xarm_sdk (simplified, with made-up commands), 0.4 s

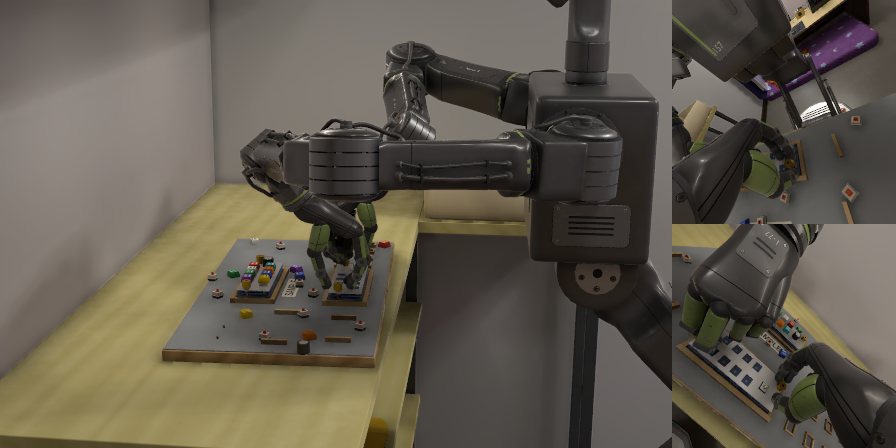R 385 -74 55, -1 0 -100, 99 17 -1, 18, tips 15 30 123, 24 59 123, 6 67 125, -10 41 60, -21 39 54. L 385 59 56, 0 0 -100, 95 31 0, 21, tips 18 -29 124, 24 -65 125, 6 -64 124, -10 -41 60, -21 -40 54. Base. Camera 174 1693 581, 13 -96 -26, -99 -13 0
right.set_servo_cartesian([384.8, -74.1, 55.4, -179.5, 0.1, 99.7])
right.set_gripper_position(163)
right.move_thumb(15.0, 29.9, 123.2)
right.move_index(23.9, 59.2, 123.2)
right.move_middle(5.7, 67.4, 125.1)
right.move_ring(-10.0, 41.2, 59.6)
right.move_little(-21.4, 39.2, 54.0)
left.set_servo_cartesian([385.4, 59.2, 55.6, 179.9, -0.1, 107.9])
left.set_gripper_position(183)
left.move_thumb(18.1, -29.2, 123.8)
left.move_index(24.3, -65.4, 125.2)
left.move_middle(5.9, -64.3, 123.8)
left.move_ring(-9.9, -41.5, 59.9)
left.move_little(-21.4, -40.0, 53.6)
base.move(0.0, 0.0, 0.0)

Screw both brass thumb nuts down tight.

right.set_servo_cartesian([384.9, -76.2, 54.1, -179.4, -0.2, 138.0])
right.set_gripper_position(200)
right.move_thumb(15.0, 28.3, 124.4)
right.move_index(23.5, 65.5, 125.7)
right.move_middle(6.2, 65.5, 125.4)
right.move_ring(-10.1, 40.4, 64.2)
right.move_little(-21.3, 39.2, 57.5)
left.set_servo_cartesian([386.4, 59.9, 56.0, 179.8, 0.1, 145.1])
left.set_gripper_position(200)
left.move_thumb(15.8, -28.0, 123.8)
left.move_index(24.2, -65.6, 125.1)
left.move_middle(5.8, -66.3, 124.8)
left.move_ring(-9.8, -40.7, 63.1)
left.move_little(-21.5, -39.6, 58.3)
base.move(0.1, 0.0, 0.0)
